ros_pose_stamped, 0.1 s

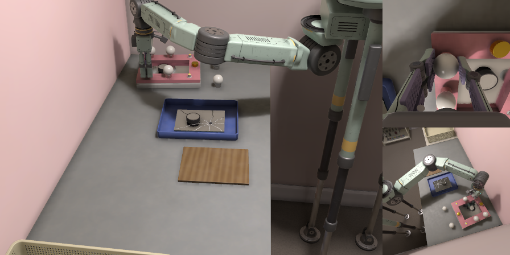R 821 -114 69, 0 0 -100, 13 -99 0, 35. Base. Camera 432 1373 860, 12 -81 -57, -99 -14 -2
pose: {position: {x: 0.8208, y: -0.1140, z: 0.0691}, orientation: {x: -0.998, y: -0.063, z: -0.002, w: 0.000}}
gripper: {position: 0.0355}
base: {forward: 0.0000, left: 0.0000, turn_left: 0.000}

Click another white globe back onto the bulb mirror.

pose: {position: {x: 0.8208, y: -0.1140, z: 0.0711}, orientation: {x: -0.998, y: -0.063, z: -0.002, w: 0.000}}
gripper: {position: 0.0507}
base: {forward: -0.0001, left: 0.0000, turn_left: 0.000}
